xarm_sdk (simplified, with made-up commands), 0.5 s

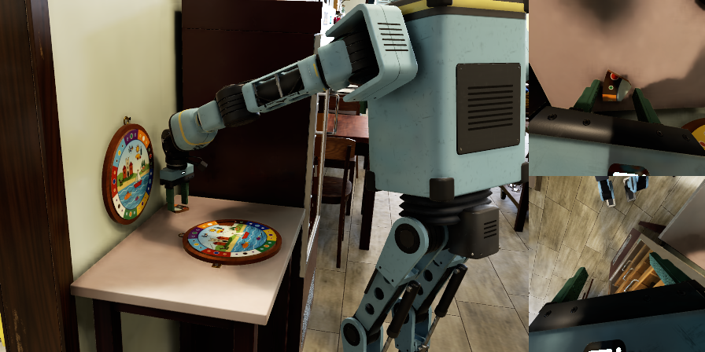R 286 -89 330, 0 0 -100, 0 100 0, 110. L 527 494 24, 0 -1 -100, -50 87 0, 59. Base. Camera -816 1038 569, 80 -52 -30, -53 -85 4
right.set_servo_cartesian([285.9, -88.7, 329.9, 180.0, 0.0, 180.0])
right.set_gripper_position(850)
left.set_servo_cartesian([527.4, 494.4, 24.0, -179.8, -0.3, -150.3])
left.set_gripper_position(454)
base.move(0.0, 0.0, 0.0)

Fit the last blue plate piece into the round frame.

right.set_servo_cartesian([285.9, -88.8, 330.1, 180.0, 0.0, 180.0])
left.set_servo_cartesian([527.5, 494.2, 17.5, -180.3, -0.2, -150.3])
left.set_gripper_position(346)
